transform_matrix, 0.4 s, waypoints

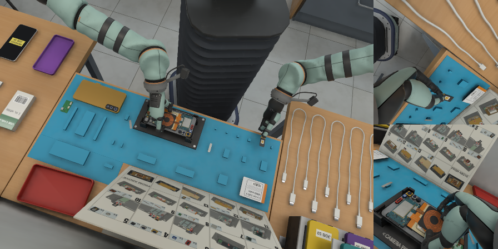R 367 -231 36, 9 33 -94, 92 -38 -5, 29, tips 12 10 91, 13 66 91, 6 37 63. L 431 64 40, 86 -51 -6, 9 4 99, 0, tips 14 -35 104, 14 -44 105, 5 -38 52. Base. Camera 647 -244 724, -36 10 -93, 7 99 8
right matrix: 0.370 0.925 0.090 0.367 0.864 -0.378 0.334 -0.231 0.343 -0.045 -0.938 0.036; gripper: 0.029; thumb: 0.012 0.010 0.091; index: 0.013 0.066 0.091; middle: 0.006 0.037 0.063
left matrix: 0.504 0.092 0.859 0.431 0.860 0.044 -0.509 0.064 -0.084 0.995 -0.057 0.040; gripper: 0.000; thumb: 0.014 -0.035 0.104; index: 0.014 -0.044 0.105; middle: 0.005 -0.038 0.052
base: 0.000 0.000 0.000

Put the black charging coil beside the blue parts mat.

right matrix: 0.371 0.924 0.091 0.363 0.863 -0.379 0.335 -0.230 0.344 -0.046 -0.938 0.038; gripper: 0.026; index: 0.013 0.063 0.090
left matrix: 0.504 0.097 0.858 0.431 0.859 0.047 -0.510 0.064 -0.090 0.994 -0.060 0.040; thumb: 0.015 -0.043 0.100; index: 0.016 -0.034 0.101
